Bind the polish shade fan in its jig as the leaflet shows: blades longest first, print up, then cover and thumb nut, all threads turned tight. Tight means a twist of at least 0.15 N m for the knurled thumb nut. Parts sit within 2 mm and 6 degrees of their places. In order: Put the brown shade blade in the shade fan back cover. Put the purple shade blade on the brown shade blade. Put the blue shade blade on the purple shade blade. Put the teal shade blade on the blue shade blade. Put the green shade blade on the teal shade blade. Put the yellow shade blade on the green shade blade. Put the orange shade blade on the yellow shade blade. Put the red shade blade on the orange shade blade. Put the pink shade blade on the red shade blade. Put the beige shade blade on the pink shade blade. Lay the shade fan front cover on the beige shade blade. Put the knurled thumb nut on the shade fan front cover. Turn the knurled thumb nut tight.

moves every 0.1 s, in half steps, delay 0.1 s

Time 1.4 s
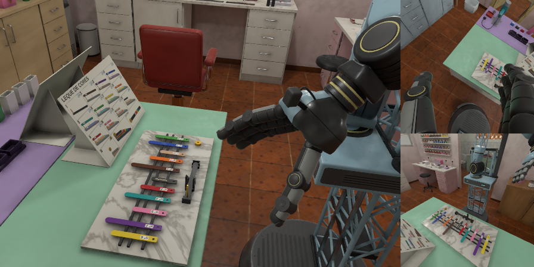C534 R533589362437577492467483593152t500408676i530590678m500590678r470590678e621477458

hold
Ri500503499r500503499
Ri500513494r500513494
Ri500520490r500520490
Ri500527483r500527483
Ri500521485r500521485
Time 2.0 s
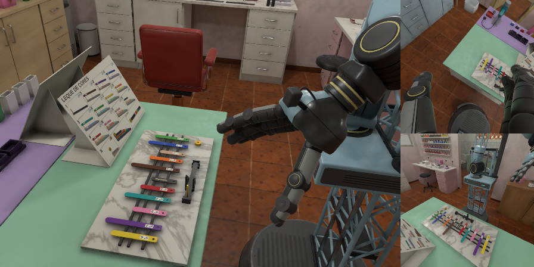C534 R533589362437577492467483593152t500408676i530606671m500590678r470606671e621477458

Ri500513490r500513490
Ri500507494r500507494
hold
Ri500501499r500501499
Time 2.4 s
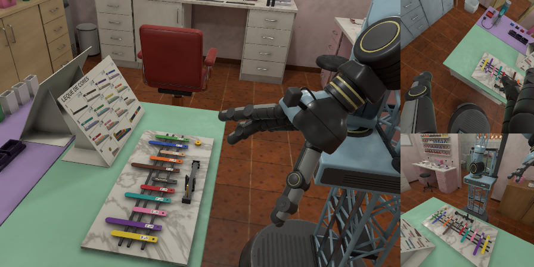C534 R533589362437577492467483593152t500407676i530625657m500590678r470625657e621477458

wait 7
Re492500505
hold
hold
hold
